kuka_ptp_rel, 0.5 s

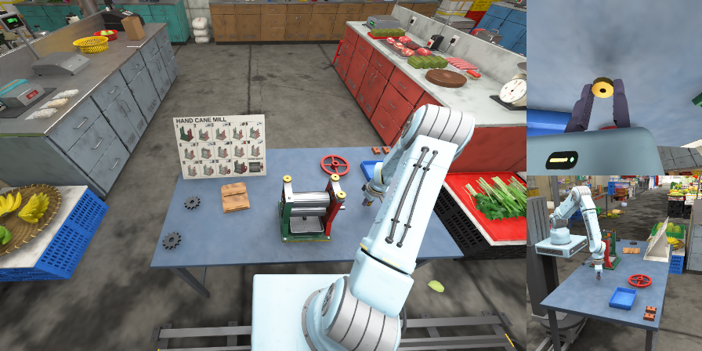R joints 30 53 -1 105 -4 25 -65, 491 -265 44, 0 -1 -100, -43 90 -1, 29. Torso joints 595. Base. Head 0 49. Camera 18 184 779, 65 0 -76, 0 -100 0

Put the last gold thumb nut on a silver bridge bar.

PTP_REL {A1 -0.02, A2 -1.14, A3 -0.03, A4 0.26, A5 -0.35, A6 1.03, A7 -0.20}
GRIP(19.1)
